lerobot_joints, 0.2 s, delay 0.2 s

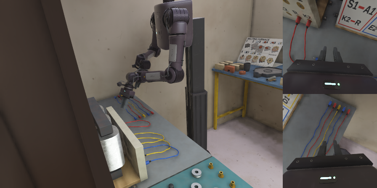R joints 4 32 -53 116 -53 -99 150, 316 -135 967, 37 -33 -87, -66 -76 0, 23. L joints 7 10 -57 88 70 -70 20, 441 99 925, 42 26 -87, 52 -85 -1, 23. Torso joints 942. Base. Camera 408 1273 1485, -8 -92 -38, -98 14 -12
{"right_j1.pos": 3.9, "right_j2.pos": 32.3, "right_j3.pos": -53.3, "right_j4.pos": 116.3, "right_j5.pos": -53.5, "right_j6.pos": -99.4, "right_j7.pos": 150.5, "right_grip.pos": 21, "left_j1.pos": 7.3, "left_j2.pos": 9.6, "left_j3.pos": -57.5, "left_j4.pos": 87.7, "left_j5.pos": 70.1, "left_j6.pos": -70.1, "left_j7.pos": 19.6, "left_grip.pos": 21, "t1.pos": 941.8, "forward.pos": 0.0, "left.pos": 0.0, "turn_left.pos": 0.0}

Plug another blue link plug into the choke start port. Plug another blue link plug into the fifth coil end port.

{"right_j1.pos": 4.8, "right_j2.pos": 33.5, "right_j3.pos": -46.4, "right_j4.pos": 111.7, "right_j5.pos": -51.4, "right_j6.pos": -94.8, "right_j7.pos": 147.8, "right_grip.pos": 21, "left_j1.pos": 12.8, "left_j2.pos": 5.5, "left_j3.pos": -64.2, "left_j4.pos": 77.1, "left_j5.pos": 83.1, "left_j6.pos": -75.7, "left_j7.pos": 27.3, "left_grip.pos": 21, "t1.pos": 942.3, "forward.pos": 0.0, "left.pos": 0.2, "turn_left.pos": 0.0}
